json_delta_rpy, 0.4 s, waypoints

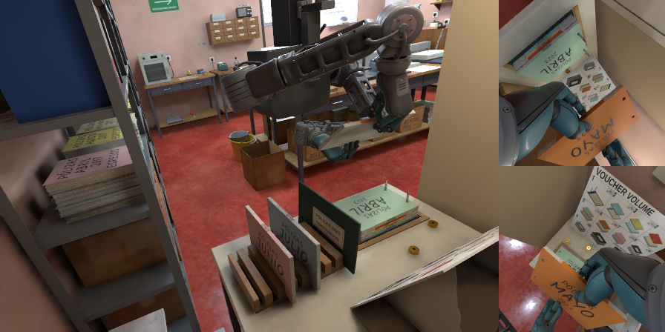R 522 -186 328, -67 14 -73, 73 -2 -68, 17, tips 15 31 124, 23 64 125, 6 62 125, -10 40 64. L 442 -169 240, 79 -14 60, -60 3 80, 3, tips 17 -35 124, 22 -54 125, 3 -52 125, -12 -51 121. Base. Camera 918 -785 569, -78 43 -45, 54 83 -12

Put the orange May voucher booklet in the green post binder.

{"right": {"position": {"x": 11.9, "y": -6.6, "z": 12.0}, "rotation": {"roll": 0.3, "pitch": -0.4, "yaw": 0.5}, "grip": 0.15, "thumb": {"thumb_x": 0.3, "thumb_y": 0.8, "thumb_z": 0.1}, "index": {"index_x": 0.1, "index_y": -2.0, "index_z": 0.1}, "middle": {"middle_x": 0.7, "middle_y": 0.3, "middle_z": 0.5}, "ring": {"ring_x": 0.0, "ring_y": 0.6, "ring_z": 1.7}}, "left": {"position": {"x": -2.1, "y": 0.6, "z": -2.0}, "grip": 0.00, "thumb": {"thumb_x": 0.0, "thumb_y": -33.0, "thumb_z": -17.0}, "index": {"index_x": -2.3, "index_y": 21.3, "index_z": -10.9}, "middle": {"middle_x": 1.9, "middle_y": 10.7, "middle_z": -5.7}, "ring": {"ring_x": 0.3, "ring_y": 1.5, "ring_z": -1.0}}, "base": {"forward": 0.0, "left": 0.1, "turn_left": 0.0}}
